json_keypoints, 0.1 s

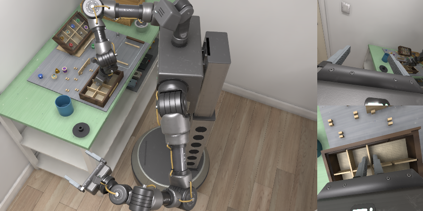R 454 -125 45, 38 -14 -92, -36 -93 0, 18. L 419 473 285, 85 -52 -7, -52 -85 7, 110. Base. Camera 145 936 1401, -2 -56 -83, -100 -3 4
{"right": {"points": [408.6, -107.6, 154.4, 460.6, -106.9, 44.5, 446.8, -142.6, 44.5]}, "left": {"points": [316.9, 535.0, 293.2, 385.5, 417.1, 289.5, 452.6, 528.1, 280.1]}, "base": [0.0, 0.0, 0.000]}

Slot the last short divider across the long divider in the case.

{"right": {"points": [407.6, -107.7, 160.2, 459.7, -107.1, 50.5, 445.9, -142.7, 50.4]}, "left": {"points": [316.8, 534.9, 293.3, 385.4, 417.0, 289.7, 452.4, 527.9, 280.3]}}
